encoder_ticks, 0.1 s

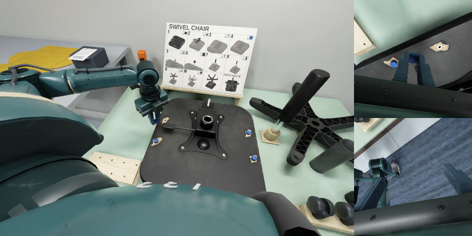R joints 86 105 -81 130 -86 94 -154, 267 -422 251, -1 0 -100, 0 -100 0, 110. L joints 52 70 -62 115 76 -88 -65, 385 323 138, -1 -1 -100, 95 -31 -1, 16. Torso joints 260. Base. Head 32 48. Camera 96 41 586, 57 35 -74, 52 -85 0
3025,3239,1124,3529,1071,3112,293,110,2635,2840,1340,3360,2907,1051,1307,16,260,0,0,2048,2408,2593

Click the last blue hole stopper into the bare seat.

3024,3240,1124,3529,1071,3112,293,110,2672,2758,1340,3253,2890,1020,1211,0,260,0,0,2048,2408,2593
